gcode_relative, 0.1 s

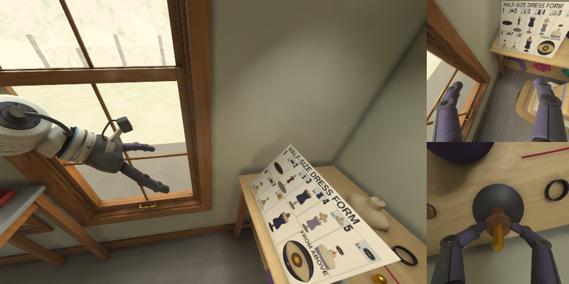R 113 -735 109, 0 0 -100, 98 -18 0, 42, tips 0 -29 145, 0 30 146. L 374 148 377, 40 -55 -73, -87 -49 -11, 126, tips 0 75 146, 0 -74 147. Base. Camera 106 -2 645, 81 0 -58, 0 -100 0

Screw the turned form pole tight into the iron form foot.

T1 G91 G1 X0.0 Y0.0 Z0.0 A0.1 B0.1 C-4.0 S27.1
